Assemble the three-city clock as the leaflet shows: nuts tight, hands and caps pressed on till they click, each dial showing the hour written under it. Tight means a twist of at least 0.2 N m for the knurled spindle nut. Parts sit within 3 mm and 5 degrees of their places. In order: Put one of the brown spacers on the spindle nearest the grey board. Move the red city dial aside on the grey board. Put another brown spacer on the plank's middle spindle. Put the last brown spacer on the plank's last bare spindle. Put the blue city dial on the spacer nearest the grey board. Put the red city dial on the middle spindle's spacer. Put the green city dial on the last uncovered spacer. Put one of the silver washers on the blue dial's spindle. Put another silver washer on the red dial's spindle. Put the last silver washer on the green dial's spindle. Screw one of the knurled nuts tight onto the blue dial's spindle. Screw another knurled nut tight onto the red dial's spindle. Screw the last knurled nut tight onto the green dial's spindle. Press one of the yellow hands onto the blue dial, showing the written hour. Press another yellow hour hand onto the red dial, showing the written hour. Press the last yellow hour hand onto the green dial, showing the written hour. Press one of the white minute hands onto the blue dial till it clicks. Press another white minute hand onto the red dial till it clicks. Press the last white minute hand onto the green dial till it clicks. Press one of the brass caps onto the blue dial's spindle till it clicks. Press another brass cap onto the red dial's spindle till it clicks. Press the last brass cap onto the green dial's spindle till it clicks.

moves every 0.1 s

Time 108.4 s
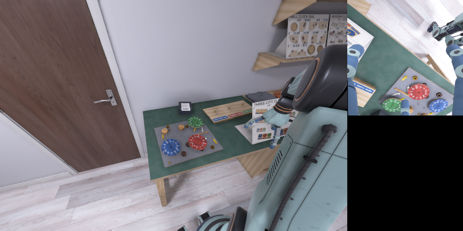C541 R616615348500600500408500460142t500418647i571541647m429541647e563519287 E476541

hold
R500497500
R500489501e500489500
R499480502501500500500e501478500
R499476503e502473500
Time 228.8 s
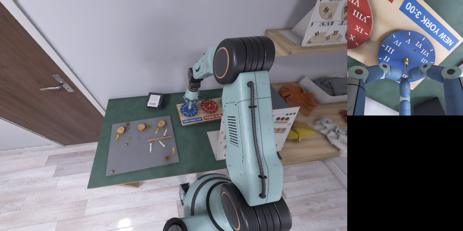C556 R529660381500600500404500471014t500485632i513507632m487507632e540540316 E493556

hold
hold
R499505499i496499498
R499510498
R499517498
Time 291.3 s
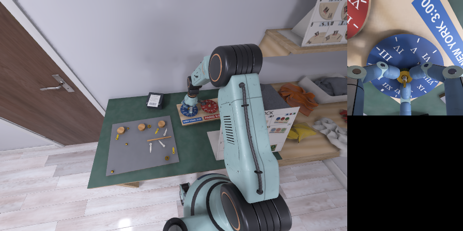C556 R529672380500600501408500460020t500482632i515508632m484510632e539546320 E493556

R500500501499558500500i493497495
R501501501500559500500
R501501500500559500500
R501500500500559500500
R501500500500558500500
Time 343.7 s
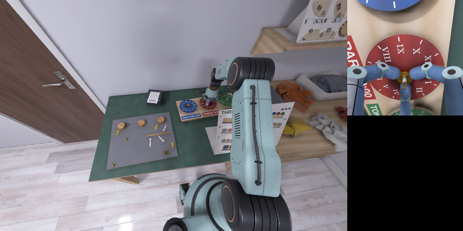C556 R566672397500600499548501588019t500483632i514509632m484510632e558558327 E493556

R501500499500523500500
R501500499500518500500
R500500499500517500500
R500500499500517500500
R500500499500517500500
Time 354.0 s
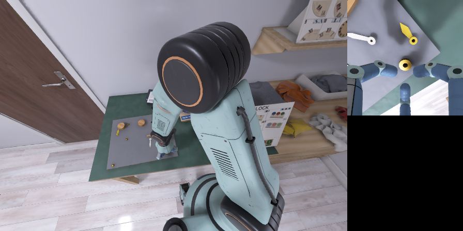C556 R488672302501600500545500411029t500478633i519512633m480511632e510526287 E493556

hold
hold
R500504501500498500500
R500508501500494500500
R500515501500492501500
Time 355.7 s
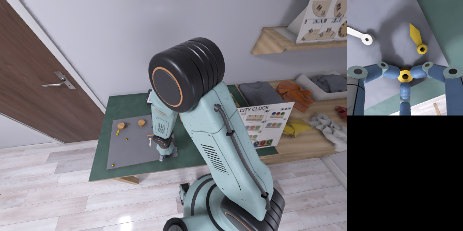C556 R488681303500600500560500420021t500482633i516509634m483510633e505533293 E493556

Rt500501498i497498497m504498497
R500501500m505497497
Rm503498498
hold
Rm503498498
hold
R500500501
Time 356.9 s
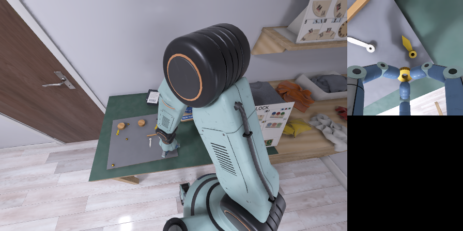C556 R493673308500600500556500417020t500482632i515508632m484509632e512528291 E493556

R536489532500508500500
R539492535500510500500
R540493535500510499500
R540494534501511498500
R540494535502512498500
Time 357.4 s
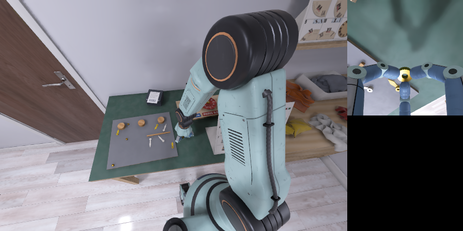C556 R515669326500600500539500408020t500482632i515508632m484509632e528525297 E493556

R539494535501512498500
R536495532501512497500
R522497520501507498500
R507499507
Rm502499499
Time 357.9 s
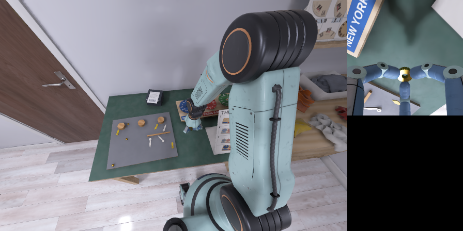C556 R527667337502600501525500403020t500482632i515508632m484509632e536526301 E493556

Ri498499499
hold
hold
R502496502500510500500
R506492505500519500500
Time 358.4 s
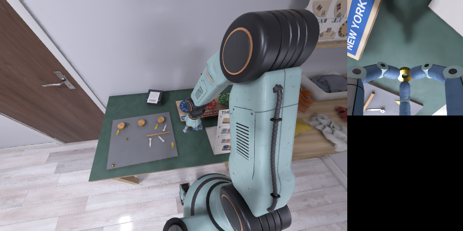C556 R528666338503600501515500401020t500482632i515508632m484509632e537525300 E493556

R516492514500519500500
R526493522500516500500i498498499
R534494529500516500500
R539495534500516500500
R541495536500515500500
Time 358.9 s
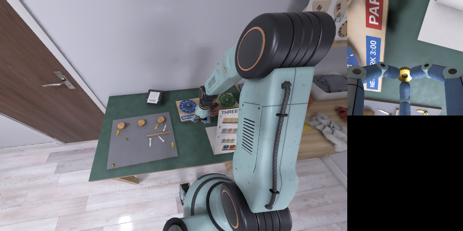C556 R545663352502600500483500401020t500482632i515508632m484509632e545527303 E493556

R541495535501514500500
R541495535501513500500
R541495535500512500500
R541494536500511500500
R541495536501510499500
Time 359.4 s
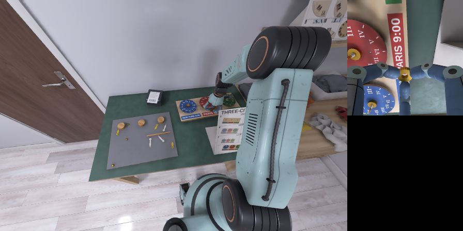C556 R568660372501600499461500408020t500482632i515508632m484509632e557534311 E493556

R541495536501509499500i498498498
R541495535501508500500t500502499m503499499
R541495535501508500500t500501499m502499499
R541495536501507500500
R541495537500506500500
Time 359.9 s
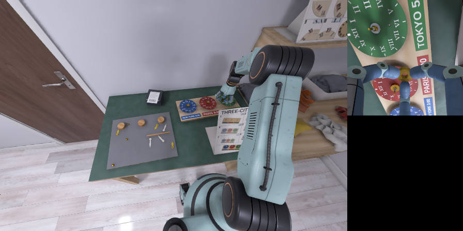C556 R590657392501600500448500415020t500482632i515508632m484508633e568546319 E493556

R540495535500506500500
R536498531501505500500t500502499
R530501526501504500500m503499499
R518505516501504500500
R507509507501504500500
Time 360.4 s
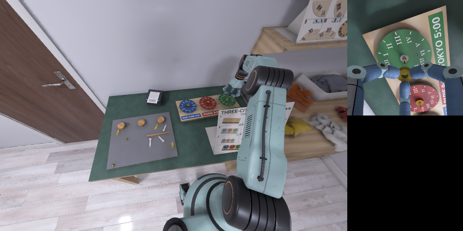C556 R605657404500600499440500420020t500482632i515508632m484508633e578566327 E493556

R502506502m502499499
Ri499498499
R500500500
hold
R500501500
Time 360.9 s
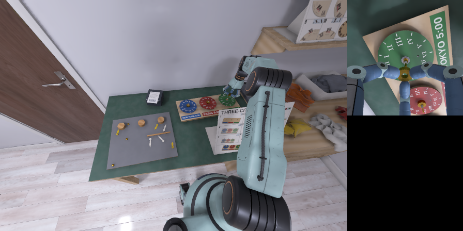C556 R606659405500600500439500421020t500482632i515508632m484508633e578567327 E493556

R500504499
R500509499
R500516499
R500520499
R500517500
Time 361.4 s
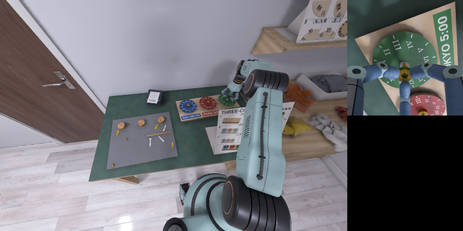C556 R606666404500600500439500421020t500482632i515508632m484508633e579570328 E493556

R500512500
R500506500
hold
R500500500
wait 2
R500502500
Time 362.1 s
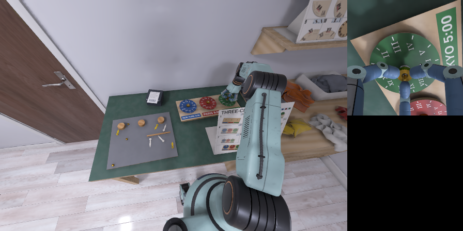C556 R606668404500600500439500421020t500482632i515508632m484508633e579572329 E493556

R500504500
R500505500
R500505500
R500504500t500501500i497500499m503499498
hold
R500500500i496500498m504498498
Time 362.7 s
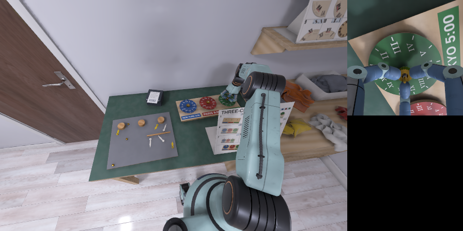C556 R606670405500600500439500421018t500484631i516507632m484509632e579573329 E493556

hold
hold
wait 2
Ri496499499
R501500500500510500500t500501500
R501501500500532500500
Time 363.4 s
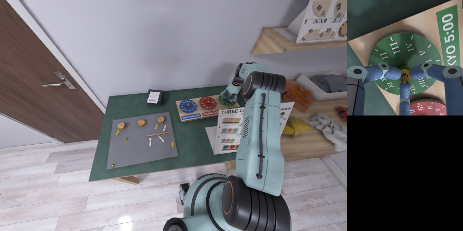C556 R606670404500600500435500424018t500484631i515507632m484508633e579572329 E493556

R501501500500550500500
R501501500500558500500
R501501501500559500500
R501501501500541500500
hold
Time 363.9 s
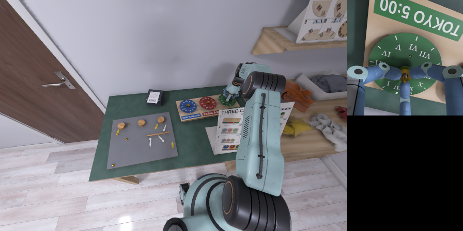C556 R606670404500600500400500507018t500485631i515508632m484509633e579572329 E493556

R501501500500503500500i496499498
hold
hold
R500500500
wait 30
R501500500t500499500i497499498m503499498
R501500501500499500500t500496501i501501499m500501499
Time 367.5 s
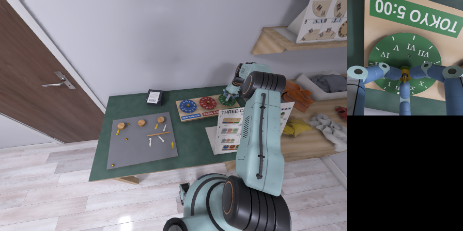C556 R606670404500600500400500509018t500484631i515508632m484508633e579572329 E493556

R502500501t500493501i504503500m497502500
R501500501500496500500t500494501i505503500m495503500
R500501500500480500500t500496501i504503501
R500502500500462500500
R500502500500454500500
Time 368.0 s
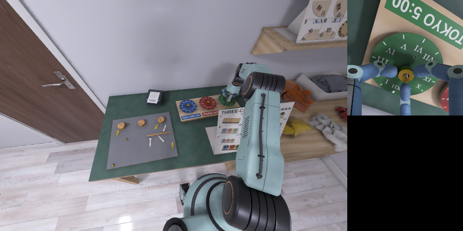C556 R606670405500600500402500479030t500477633i520511633m480511632e579573329 E493556

R500502500500453500500
R500501500500452500500
R500501500500456500500
R500501500501473500500
R500500500501490500500
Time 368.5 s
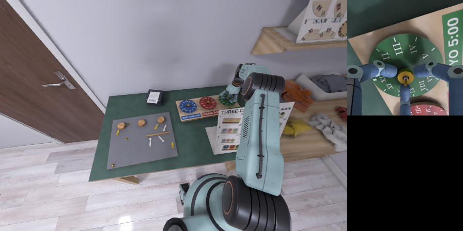C556 R606671405500600500445500417031t500477633i520512633m480512632e579573329 E493556

hold
hold
R500501500500501500500t500506500i495497500m504498500
R500500500500502500500
R500500500500503500500t500505500i495497500m504498500
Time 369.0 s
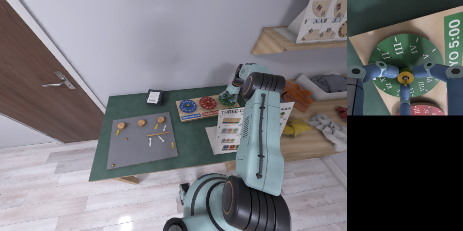C556 R606671405500600501445501416024t500481633i517510633m482510633e579573329 E493556

R500500500500507500500t500504500i495497500m500499500
R500500500499526500500t500499499i498499498m502499499
R500500500499547500500t500501498i495497496m505497497
R500501500500557500500t500503497i492496494m508495495
R500500501500559500500t500505497
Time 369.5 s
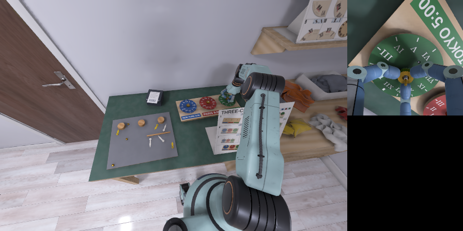C556 R606671404500600500407500463020t500482632i516508633m484510632e579573329 E493556

R500500501500560500500t500504498
R500500501500559500500i491497495
R500500501500559500500
R501500501500558500500
R501500501500558500500
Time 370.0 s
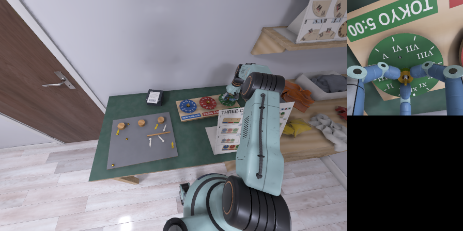C556 R606671404501600500426500567020t500483632i516508633m484510632e579573329 E493556

R501500501500559500500
R501500501500559501500
R501500501500559501500
R501500501500559500500
R501500501500558500500
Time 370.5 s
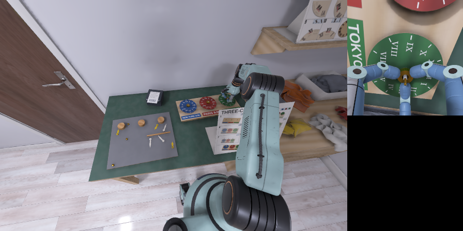C556 R606671405500600500528500596020t500482632i516508633m484509632e579574329 E493556

R502500501500559500500
R502501501500559500500
R502501500500559500500
R501501500500560500500
R501501500500560500500
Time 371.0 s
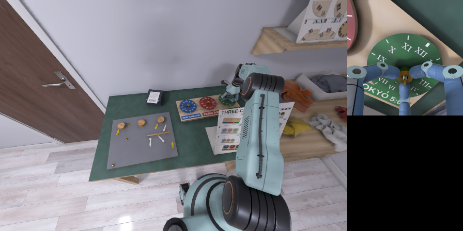C556 R606671405500600500599500517020t500482632i515508632m484509632e579574329 E493556

R501501500500559500500
R501500500500559500500
R501500500500559500500
R501501500500559500500
R501501500500559500500
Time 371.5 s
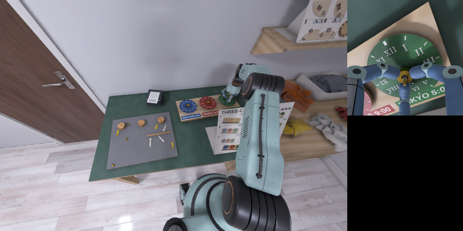C556 R606671405500600500558500419020t500482632i515508632m483508632e579574329 E493556

R501501500500559500500
R500501500500555500500
R500501500500535500500
hold
R500500500500502500500
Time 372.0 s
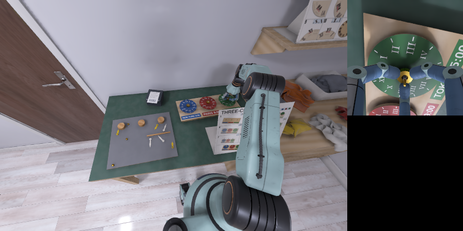C556 R606671405500600501486501401020t500482632i515508632m483509632e579573329 E493556

hold
hold
R500501500500499500500t500503498i495498497m505497497
Rt500501499i498499499m502499499
R500500501500499500500t500499500i501500500m499501500
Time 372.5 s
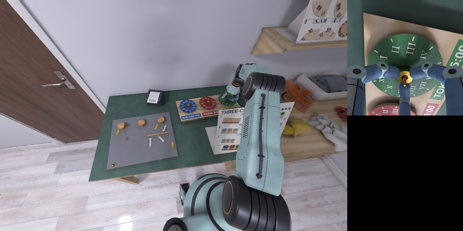C556 R606671405500600501487501401020t500482632i515508632m483509632e579573329 E493556

R500500501500495500500t500497500i503502500m497502500
R500501500500475500500t500496500i503502500m497502500
R500501500500453500500
R500500500500443500500i502501500m499500500
R500499500500442500500i502501500m500501500
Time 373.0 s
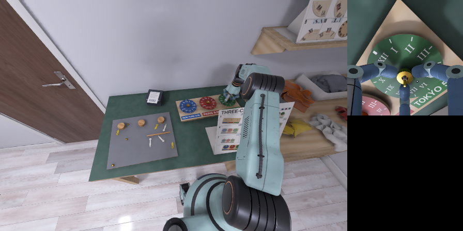C556 R606671405500600500545500411028t500478632i518510633m480511632e579574329 E493556

R500500500500442500500
R500500500500441500500i501501500
R500500500500440500500t500499501
R500500500500442500500
R500500500500442500500
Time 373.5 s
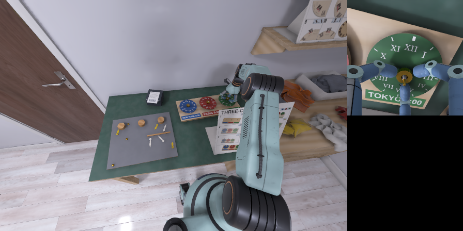C556 R606671405500600500600500502030t500477633i520511633m480511632e579574329 E493556

R500500500500442501500
R500500500500441501500
R501500500501441500500
R500500500501441500500
R500500500500442500500
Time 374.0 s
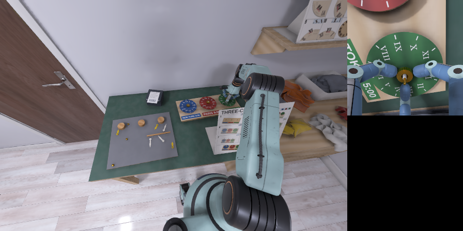C556 R606671405500600500542500591030t500477633i520511633m480512632e579574329 E493556

R500500500500442500500
R500500500500441500500
R500500500500441500500
R500500500500442500500
R500500500500441500500
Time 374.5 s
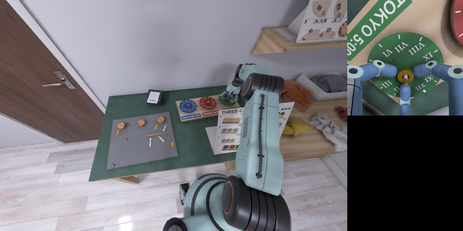C556 R606671405500600500438500578030t500477633i520511633m480512632e579574329 E493556

R500500500501441500500
R500500500501441500500
R500500500500442499500
R500500500500441499500
R500500500500441500500
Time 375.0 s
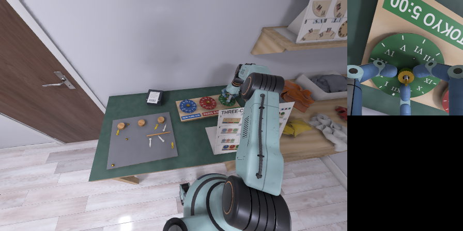C556 R606671405501600500403501478030t500477633i520511633m480512632e579574329 E493556

R500500500500441500500
R500500500500445500500
R500500500500466500500
R500500500500489500500
hold
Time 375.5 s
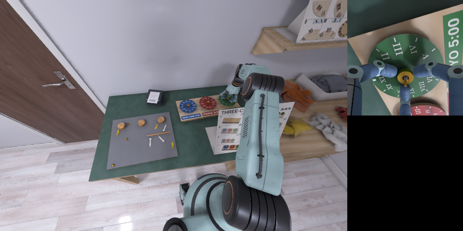C556 R606671405500600500444500417030t500477633i520511633m480512632e579574329 E493556

hold
Rt500505500i496498500m504498501
R500500500500501500500
R500500500500502500500t500505500i496498500m504498500
R500500500500507500500t500504500i496497500m500500499
R500500500500527500500t500501500i500499500
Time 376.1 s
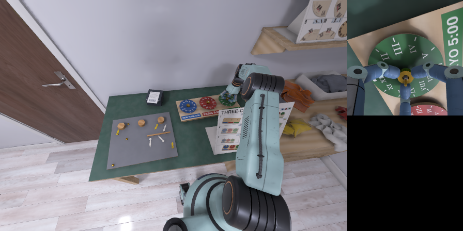C556 R606671405500600500440500420022t500482633i517509633m483510633e579574329 E493556

R500500500500547500500t500500499i497499498m504497498
R500501500500557500500t500502497i494498496m507495497
R500501500500559500500t500505496i491497494m509494495
R500500500500559500500t500504497
R500500500500558500500m507495496
